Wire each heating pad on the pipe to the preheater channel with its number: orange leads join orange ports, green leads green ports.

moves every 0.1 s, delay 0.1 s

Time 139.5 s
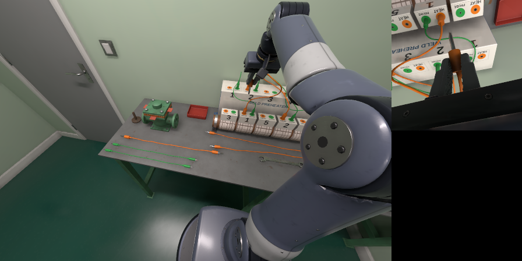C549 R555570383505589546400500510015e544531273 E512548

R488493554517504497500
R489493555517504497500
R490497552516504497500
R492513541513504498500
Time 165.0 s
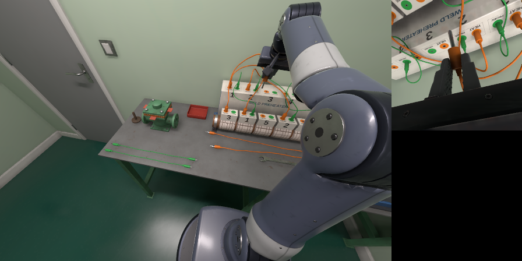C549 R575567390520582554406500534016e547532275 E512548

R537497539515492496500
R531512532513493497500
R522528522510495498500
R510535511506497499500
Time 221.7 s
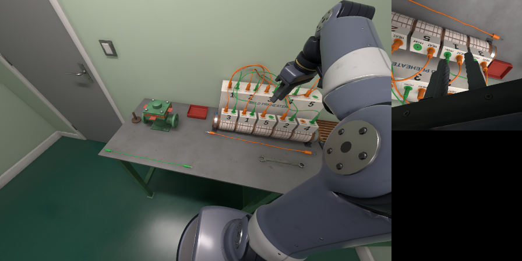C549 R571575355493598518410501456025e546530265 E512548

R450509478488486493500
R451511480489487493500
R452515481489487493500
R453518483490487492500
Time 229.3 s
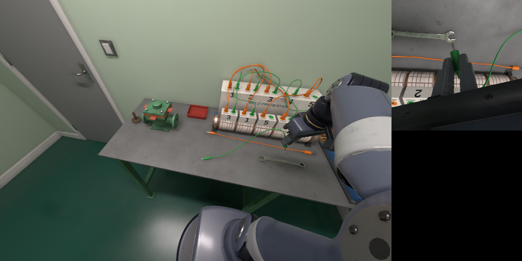C549 R583600326496598520401500484011e536529246 E512548

R518498540516510501500
R514499544517510500500
R511500547518509500500
R509501549518508499500
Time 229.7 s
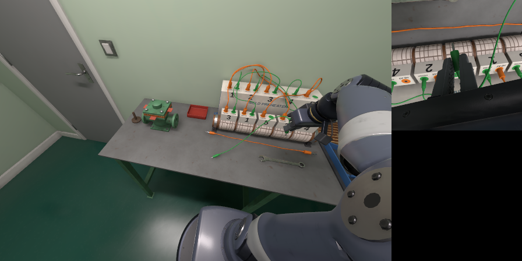C549 R591599343500591542400500500011e540529252 E512548

R510501550518508499500
R510501550518508498500
R509504548517508498500
R508512544515507498500
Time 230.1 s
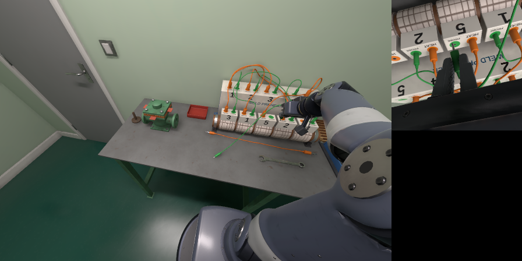C549 R595599364508576564401500512011e545529259 E512548

R507520536511505498500
R504522524507503498500
R501519512
R499511504
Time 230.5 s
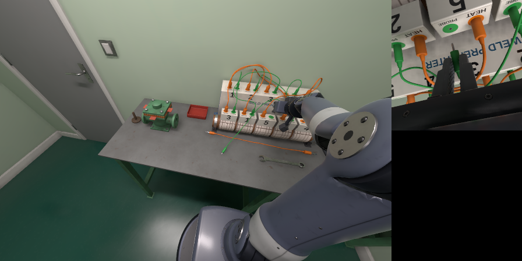C549 R599607380515564575402500520011e551531270 E512548

hold
hold
hold
hold
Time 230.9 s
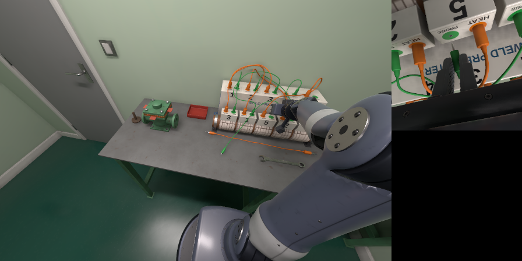C549 R598609381516564575402500520011e552531272 E512548

hold
hold
R499499500
hold
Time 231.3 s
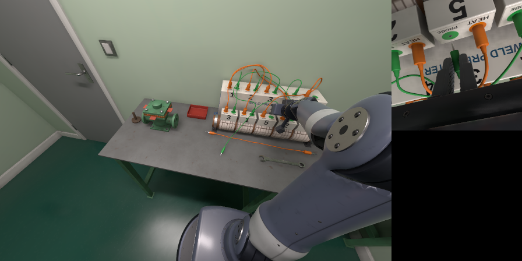C549 R598609381516564575402500520011e552531272 E512548

hold
R500500499
R500501499
R501504499500500501500
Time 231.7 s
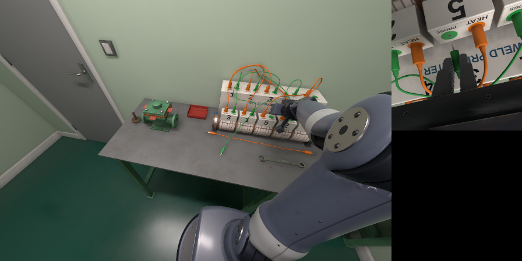C549 R598609381516564575402500520011e552531272 E512548

R502507500
R502508500
R501507499
R500506499
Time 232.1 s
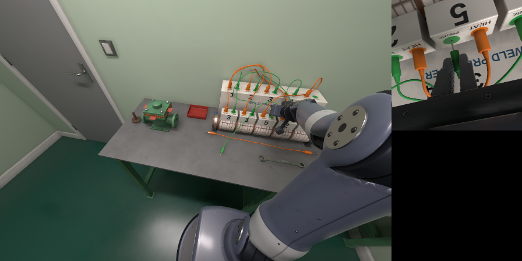C549 R599612381515564575402499520011e553532273 E512548

R500504500
R500504499
R500504499
hold
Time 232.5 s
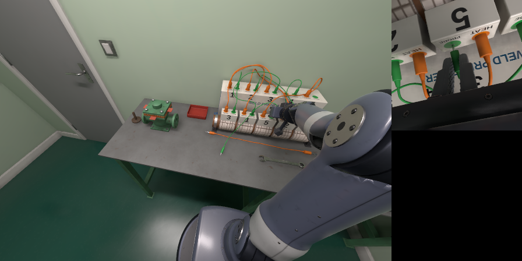C549 R599614381515563576402499520011e554532274 E512548

hold
R500508499
R500515499
R500516499498500501500
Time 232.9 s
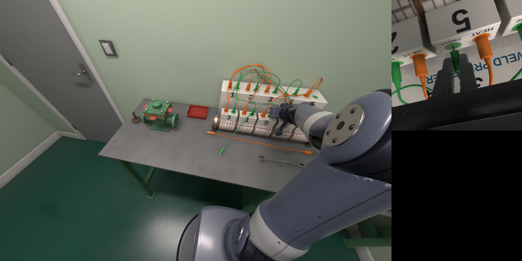C549 R599615381515564576402499520011e554532275 E512548

R500516500
R500516500
R500515500
R500510499497500501500
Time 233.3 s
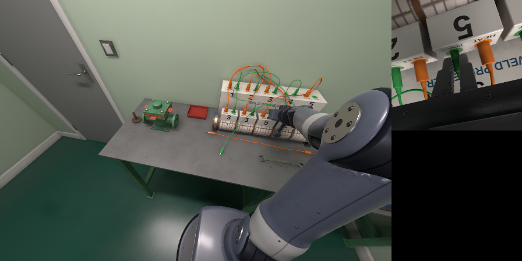C549 R599616382516563576402500520011e555532276 E512548

R500505499
R500501499
R500498498
hold
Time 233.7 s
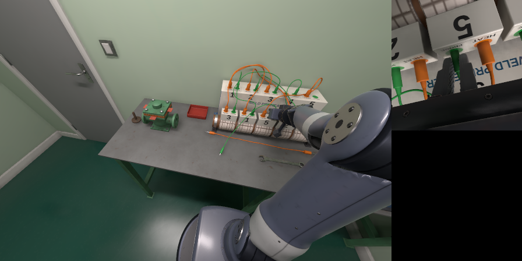C549 R599616381515564575402499520011e554532275 E512548

R500498498500500500500
hold
hold
R500499498500500500512
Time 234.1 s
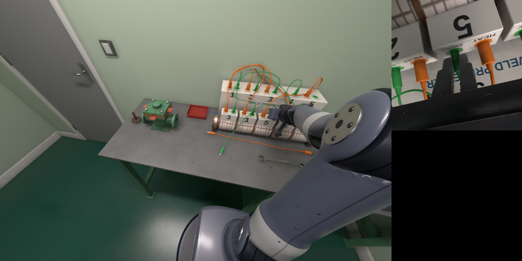C549 R599616381515564575402499520011e554532275 E512548

R499499497
R498494490
R496488483
R490486474496501501500
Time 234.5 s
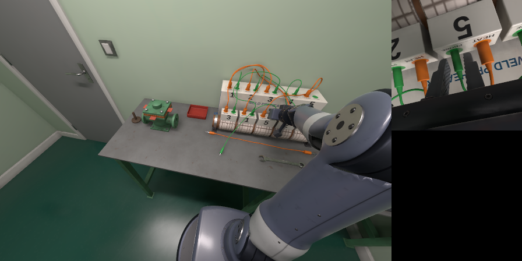C549 R598615380515564575402499520023e553532273 E512548

R482491468492502502500
R476500465487503503500
R472508465484504504500
R471510465483504504503
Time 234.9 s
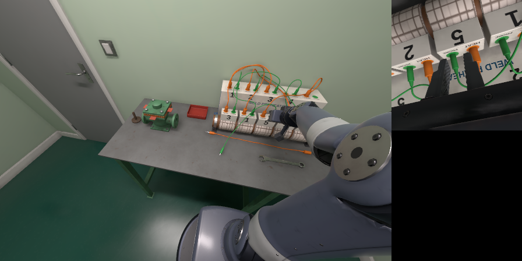C549 R591612367515573567403499523023e546529262 E512548

R471510465482504505500
R470510466482505506500
R469511468482505506500
R470510473482504506500
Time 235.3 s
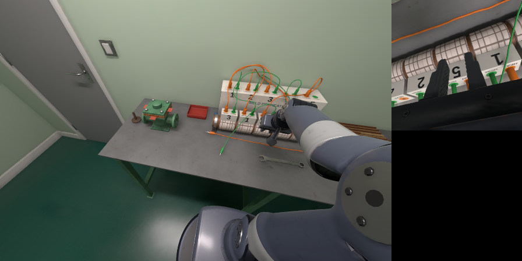C549 R578616352513588546405499530026e542529253 E512548

R471509478482504506500
R471509485483504507500
R472510490483504507500
R473509497483503507500
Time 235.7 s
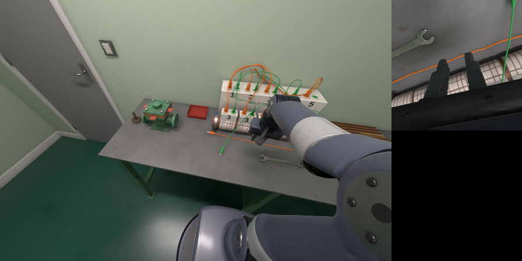C549 R565620342508598521407500536026e542529254 E512548

R474508504483503507500
R475509512484504508500
R476509519484504508500
R477508524484504508500
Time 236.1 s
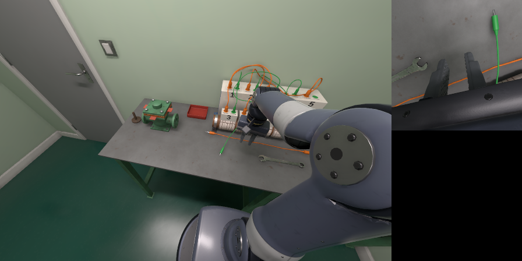C549 R554624344498600495409500542026e544530270 E512548

R477509527484504508500
R477516525485504509500
R477524521486504508500
R482530511491503506500
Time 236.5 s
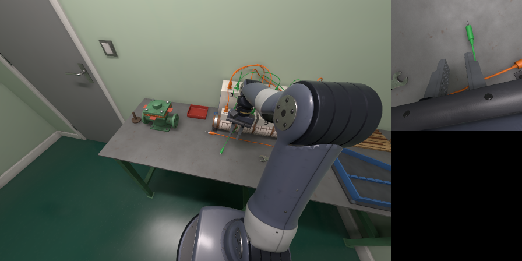C549 R543629354485595472412500547026e545538294 E512548

R488531501495502503500
R494525496
R497517496500500501500
R499508497
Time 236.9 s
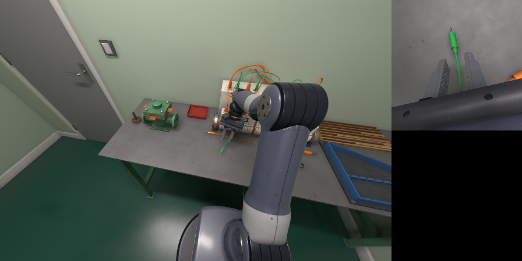C549 R537642357479591463413501550026e545545305 E512548

hold
hold
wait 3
R501499498
hold
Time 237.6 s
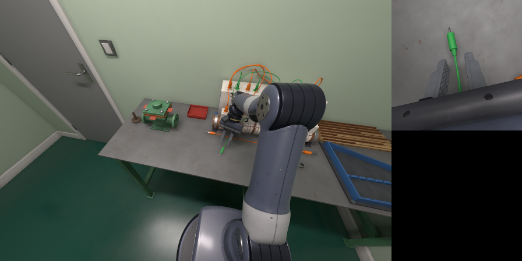C549 R537644356479590463413500550026e545546306 E512548

hold
hold
R497504492503500498497
R494510485506501497500
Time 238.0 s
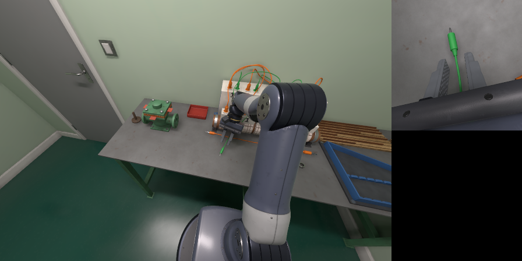C549 R537645356479591464413500550026e545545306 E512548

R492514482507501496500
R493517483506501496500
R495517489504500498500
R498513496
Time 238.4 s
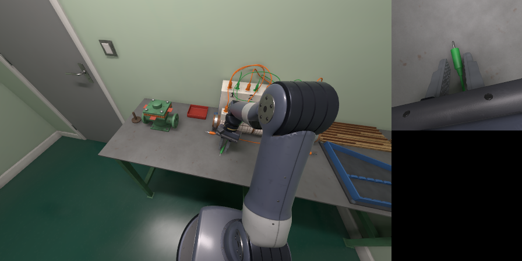C549 R534651349484595472414500551023e543541300 E512548

R500507499
R501502499
R501501499500500500477
hold
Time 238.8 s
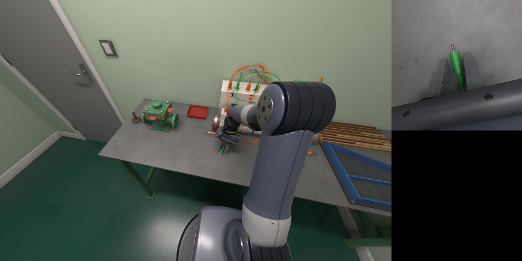C549 R533654349484595473414500551023e542542300 E512548

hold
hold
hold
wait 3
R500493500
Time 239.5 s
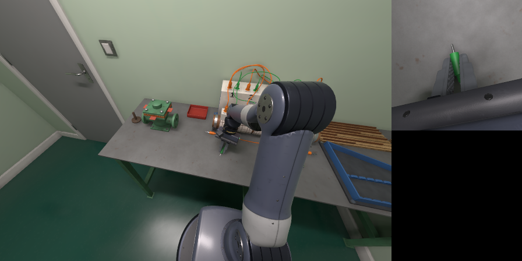C549 R534654349484595473414500551011e542542300 E512548

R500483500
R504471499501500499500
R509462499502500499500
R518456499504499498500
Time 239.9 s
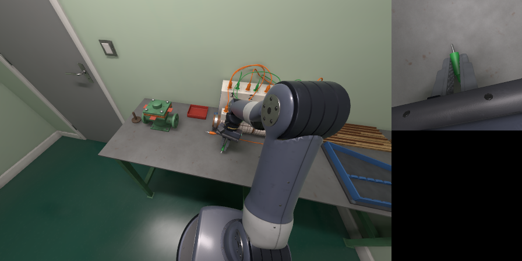C549 R535645349485595474414500551012e543539296 E512548

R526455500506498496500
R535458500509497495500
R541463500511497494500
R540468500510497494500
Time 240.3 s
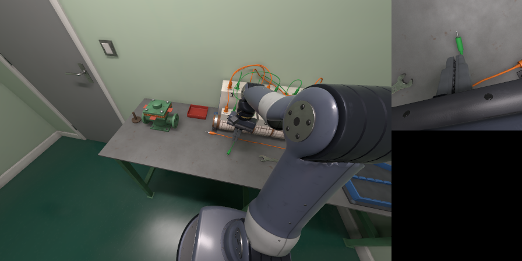C549 R547626349491598485412499548000e545534283 E512548

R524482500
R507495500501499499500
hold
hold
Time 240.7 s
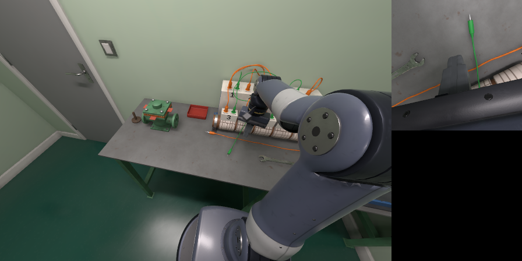C549 R556619349495600491411500546000e546532275 E512548

R498507501498500501529
R495515503495499503500
R491522506492498504500
R489526507491498505500
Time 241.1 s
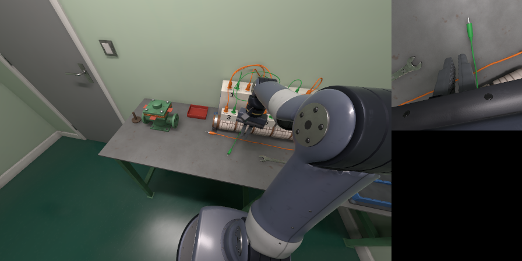C549 R554624350493599486411500545013e546533279 E512548

R489529507490498505500
R489529507490498505500
R489528507490498505500
R490525506491498504500
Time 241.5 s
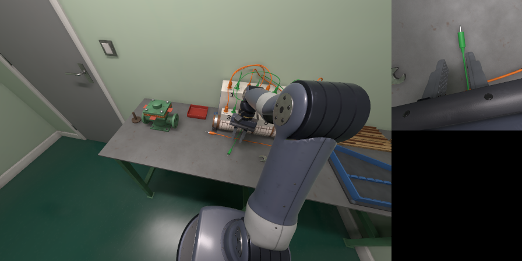C549 R549636354486595471409500542029e547539295 E512548

R493520504493499503500
R495513502496499502500
R498506501498499501500
R499501500
